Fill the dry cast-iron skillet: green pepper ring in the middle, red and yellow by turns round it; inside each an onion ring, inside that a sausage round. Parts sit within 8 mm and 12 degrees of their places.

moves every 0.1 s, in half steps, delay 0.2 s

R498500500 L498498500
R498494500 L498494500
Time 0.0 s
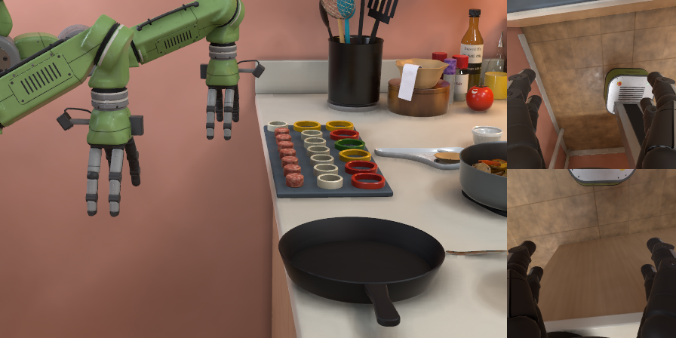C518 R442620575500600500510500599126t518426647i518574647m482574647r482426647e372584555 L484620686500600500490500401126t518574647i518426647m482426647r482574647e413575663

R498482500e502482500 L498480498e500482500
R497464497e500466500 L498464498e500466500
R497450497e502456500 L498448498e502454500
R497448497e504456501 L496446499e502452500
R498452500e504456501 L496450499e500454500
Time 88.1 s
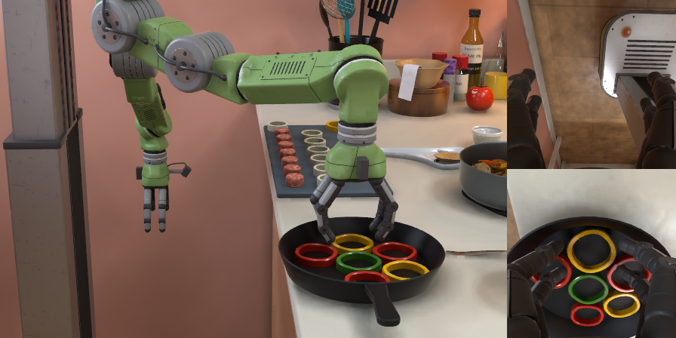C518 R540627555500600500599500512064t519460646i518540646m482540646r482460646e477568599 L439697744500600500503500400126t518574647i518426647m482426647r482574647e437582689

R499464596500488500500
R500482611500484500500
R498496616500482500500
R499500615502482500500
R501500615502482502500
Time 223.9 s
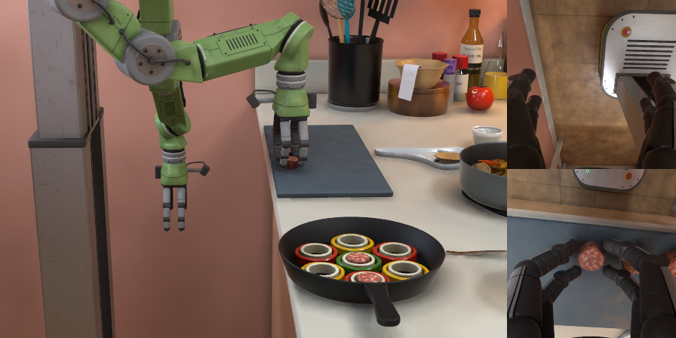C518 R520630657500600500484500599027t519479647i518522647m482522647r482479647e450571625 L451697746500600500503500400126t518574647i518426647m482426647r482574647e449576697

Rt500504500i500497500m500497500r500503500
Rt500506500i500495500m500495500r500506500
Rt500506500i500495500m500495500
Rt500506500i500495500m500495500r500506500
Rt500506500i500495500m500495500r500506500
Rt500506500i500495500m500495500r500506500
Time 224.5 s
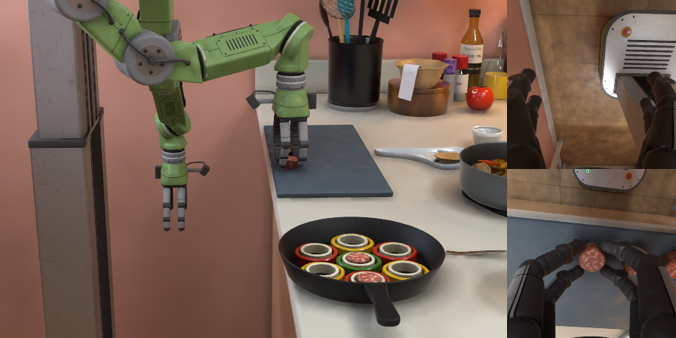C518 R520630657500600500484500599018t519484647i518518647m482518647r482483647e450571625 L451697747500600500503500400126t518574647i518426647m482426647r482574647e449576697

Rt500502499i500499499m500499499r500502499
Rt499504497i500494497m500494497r500506497
Ri500493497m500493497
Ri500494498
Rt500503499m500494498
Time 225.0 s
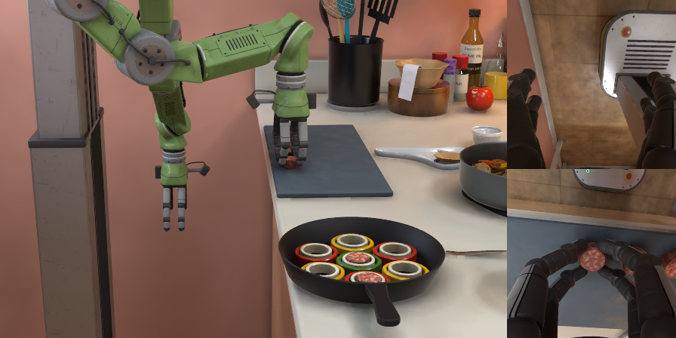C518 R520630657500600500484500599010t519489647i518515646m482515646r482487647e450571625 L451697747500600500503500400126t518574647i518426647m482426647r482574647e449576697

Ri500496499
hold
R500496502 Le500492510
R500480502
R502460498e505492503
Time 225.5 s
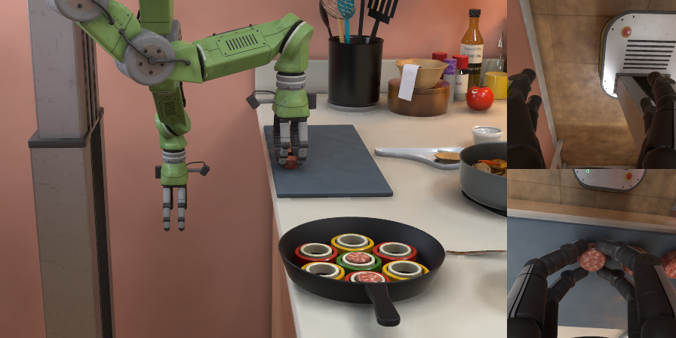C518 R520630657500600500484500599008t519489646i518513646m482514646r482488646e450571625 L451697747500600500503500400126t518574647i518426647m482426647r482574647e449576697

R524452485e520494511
R552450469e539488517
R573466449e551486518
R579484432
R574494416
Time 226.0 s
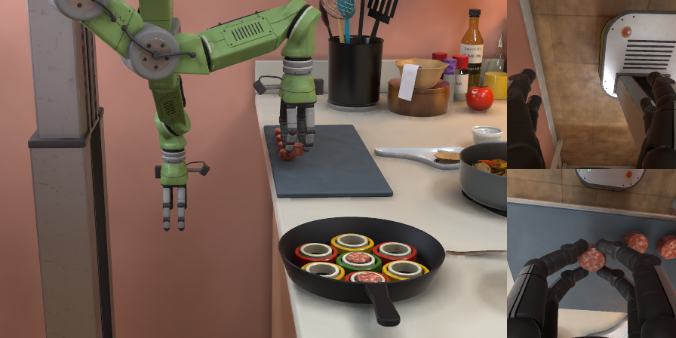C518 R525621654500600500484500599008t519489646i518513646m482514646r482488646e454568627 L450697747500600500503500400126t518574647i518426647m482426647r482574647e449575698

R566496408
R555500402
R548500398
R540500394
R535498391
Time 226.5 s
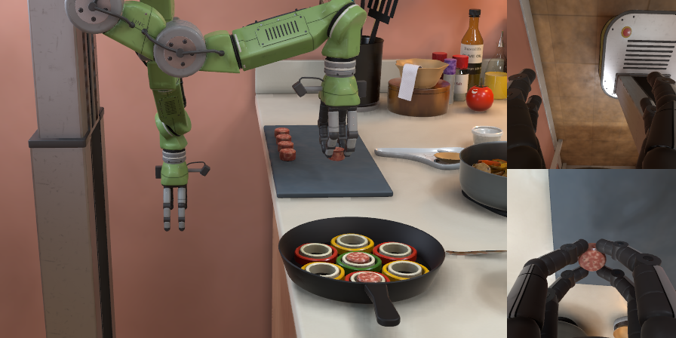C518 R543619633499600501484499599008t519489646i518513646m482514646r482488646e467568627 L451697747500600500503500400126t518574647i518426647m482426647r482574647e449575698

R529498390
R525500391
R521500390
R517498387
R515498387
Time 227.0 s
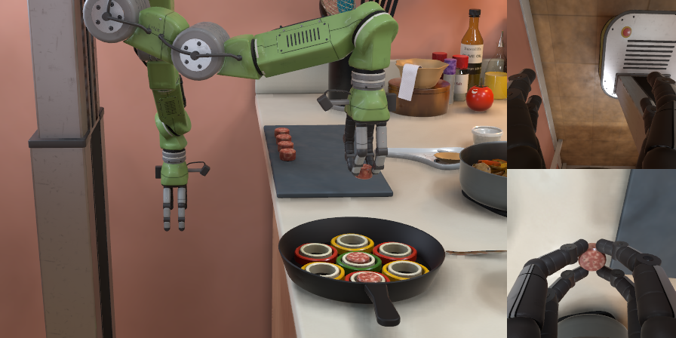C518 R552619605500600501484499599008t519489646i518513646m482514646r482488646e478568621 L451697747500600500503500400126t518574647i518426647m482426647r482574647e449575698

R513498388
R509498389
R507498389
R505500388e533496444 Le500498500
R503500388
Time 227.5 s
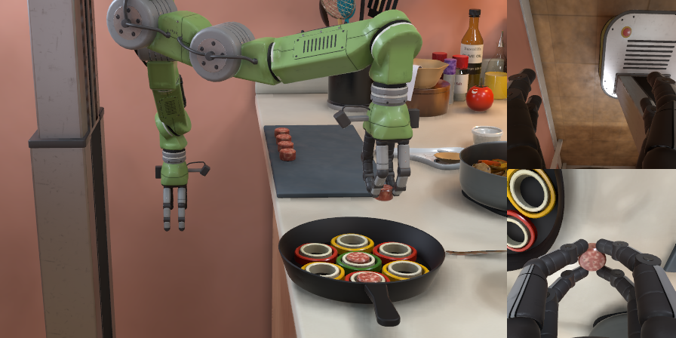C518 R556619576500600501484499599008t519489646i518513646m482514646r482488646e488566609 L451697746500600500503500400126t518574647i518426647m482426647r482574647e449575698

R501498387
R501496387
R500500393
R497500403496500499500
R497504423
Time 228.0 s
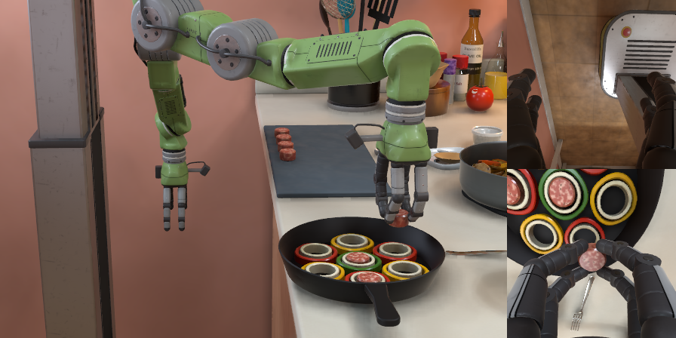C518 R557619547500600501484499599008t519489646i518513646m482514646r482488646e497561593 L451697746500600500503500400126t518574647i518426647m482426647r482574647e449574699

R497508448
R499508475
R499506494
R499504504
R499502504
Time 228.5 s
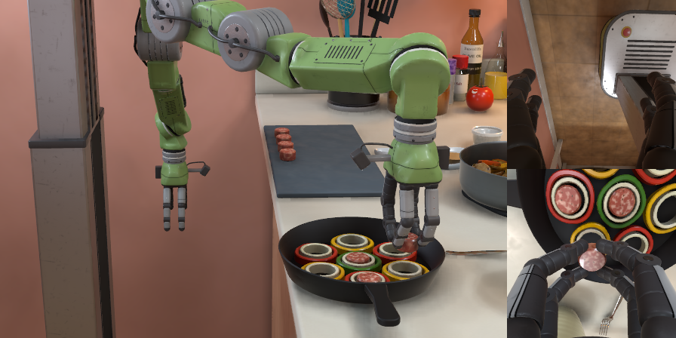C518 R557621529500600501484499599008t519489646i518513646m482514646r482488646e501556582 L451697746500600500503500400126t518574647i518426647m482426647r482574647e449574699

hold
hold
hold
hold
R497498503
R497496505
